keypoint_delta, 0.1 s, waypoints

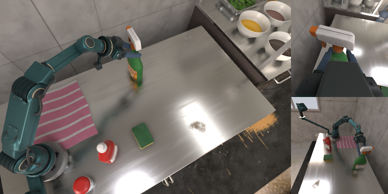R -22 559 461, 62 64 45, 58 0 -81, 46. Camera 1551, 4 91 41, 100 -4 0

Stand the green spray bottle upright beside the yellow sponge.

R499500500525500467478500532
